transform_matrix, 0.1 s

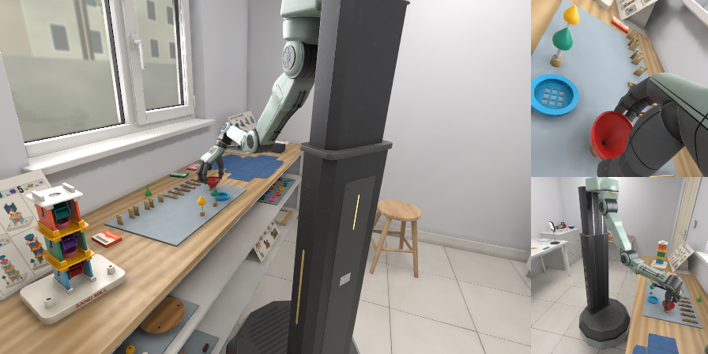R 647 56 68, 0 0 -100, -14 99 0, 73, tips 20 10 149, 31 103 150, 8 102 150, -13 48 76. Base. Camera -619 632 595, 76 -55 -35, -57 -82 4
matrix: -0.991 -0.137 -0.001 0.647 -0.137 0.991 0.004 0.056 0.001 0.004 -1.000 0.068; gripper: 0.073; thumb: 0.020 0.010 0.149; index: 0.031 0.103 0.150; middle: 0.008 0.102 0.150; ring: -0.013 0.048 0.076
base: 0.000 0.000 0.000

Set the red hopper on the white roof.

matrix: -0.992 -0.129 0.016 0.646 -0.129 0.992 0.002 0.057 -0.016 0.000 -1.000 0.087; gripper: 0.057; thumb: 0.020 0.018 0.149; index: 0.031 0.099 0.150; middle: 0.008 0.097 0.150; ring: -0.013 0.048 0.074
